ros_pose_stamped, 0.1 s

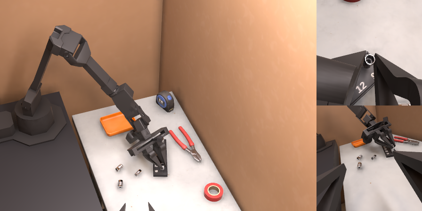R 261 -40 916, 34 94 -10, 94 -33 7, 66. L 412 139 841, 27 -68 -68, -94 -34 -3, 12. Camera -40 -870 2215, 28 65 -70, 93 -36 3
right_pose: {position: {x: 0.2607, y: -0.0402, z: 0.9163}, orientation: {x: -0.594, y: -0.446, z: -0.561, w: 0.366}}
right_gripper: {position: 0.0660}
left_pose: {position: {x: 0.4124, y: 0.1392, z: 0.8412}, orientation: {x: 0.747, y: -0.531, z: 0.335, w: 0.218}}
left_gripper: {position: 0.0120}

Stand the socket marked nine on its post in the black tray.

right_pose: {position: {x: 0.2607, y: -0.0400, z: 0.9164}, orientation: {x: -0.593, y: -0.446, z: -0.561, w: 0.366}}
left_pose: {position: {x: 0.4136, y: 0.1388, z: 0.8377}, orientation: {x: 0.745, y: -0.533, z: 0.339, w: 0.215}}
left_gripper: {position: 0.0020}
